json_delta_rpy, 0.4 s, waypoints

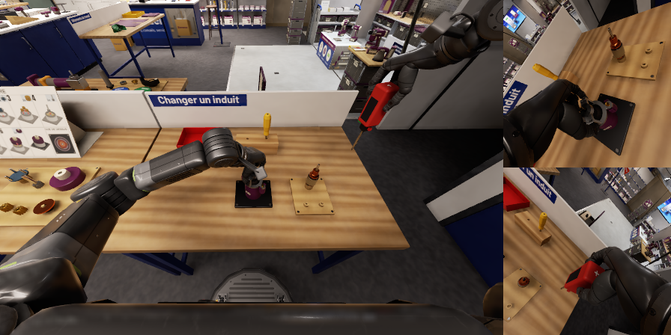R 485 -337 348, 0 0 -100, 98 22 0, 36, tips 16 21 124, 23 71 125, 6 72 125, -10 43 56, -22 41 51. L 413 -9 121, 0 0 -100, -77 63 0, 34, tips 15 -12 124, 16 -79 125, 6 -44 68, -10 -40 60, -21 -39 55. Base. Head 0 50. Camera 71 -2 575, 64 0 -77, 0 -100 0

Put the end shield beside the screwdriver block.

{"right": {"position": {"x": -0.1, "y": 0.5, "z": 1.9}, "grip": 0.22, "thumb": {"thumb_x": 2.5, "thumb_y": 34.1, "thumb_z": -11.1}, "index": {"index_x": -1.5, "index_y": -16.9, "index_z": -5.0}, "middle": {"middle_x": 0.2, "middle_y": -16.1, "middle_z": -5.7}, "ring": {"ring_x": 0.6, "ring_y": -1.2, "ring_z": 0.2}, "little": {"little_x": 0.5, "little_y": -0.3, "little_z": 0.3}}, "left": {"position": {"x": 0.0, "y": 0.0, "z": 6.0}, "rotation": {"roll": -0.5, "pitch": 0.0, "yaw": -0.1}, "grip": 0.21, "thumb": {"thumb_x": 1.1, "thumb_y": -21.1, "thumb_z": -3.1}, "index": {"index_x": 1.8, "index_y": 20.4, "index_z": -3.9}, "middle": {"middle_x": 0.0, "middle_y": 0.0, "middle_z": -4.5}, "ring": {"ring_x": 0.0, "ring_y": -1.2, "ring_z": -3.3}, "little": {"little_x": -0.2, "little_y": -0.5, "little_z": -2.3}}, "base": {"forward": -0.2, "left": 0.0, "turn_left": 0.0}, "head": {"pan": 0.1, "tilt": -0.6}}
